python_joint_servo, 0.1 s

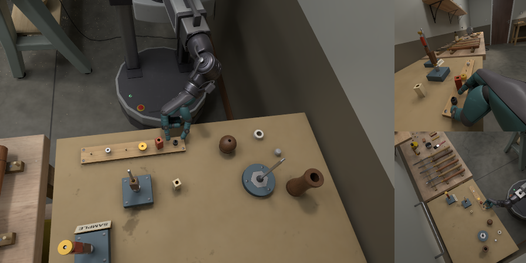R joints -5 89 46 -53 -61 133, 722 -73 919, 74 -6 -67, -8 -100 0, 14, tips 15 25 122, 15 70 123, 7 37 87, -8 31 78, -18 32 70. Torso joints 555. Base. Camera 1041 -157 1616, -41 20 -89, 22 97 11
arm.servo_j([-0.095, 1.545, 0.046, -0.927, -1.056, 2.315])
arm.gripper.move(0.014)
arm.move_thumb(0.015, 0.025, 0.122)
arm.move_index(0.015, 0.070, 0.123)
arm.move_middle(0.007, 0.037, 0.087)
arm.move_ring(-0.008, 0.031, 0.078)
arm.move_little(-0.018, 0.032, 0.070)
torso.move(0.555)
base.move(0.000, 0.000, 0.000)

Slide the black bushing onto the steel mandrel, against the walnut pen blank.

arm.servo_j([-0.094, 1.532, 0.054, -0.932, -1.048, 2.326])
arm.move_thumb(0.016, 0.025, 0.122)
arm.move_index(0.015, 0.071, 0.123)
arm.move_ring(-0.009, 0.031, 0.077)
